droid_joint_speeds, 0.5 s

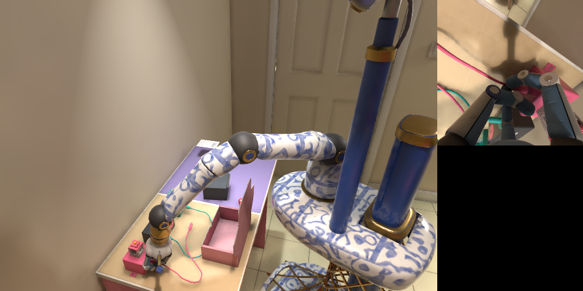R joints -64 69 -3 63 -7 39 45, 382 548 26, 19 9 -98, 90 39 21, 15, tips 0 28 101, 9 -3 128, -8 -3 128. Torso joints 573. Base. Camera -244 846 892, 61 -61 -51, -73 -69 -4

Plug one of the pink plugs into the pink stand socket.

[-0.15, -0.06, -0.18, 0.23, -0.09, -0.36, 0.15, 1.00, 0.000, 0.000, 0.000, 0.000, 0.000, 0.000, 0.000, 0.000, 0.000, 0.000, 0.000, 0.000, 0.000]
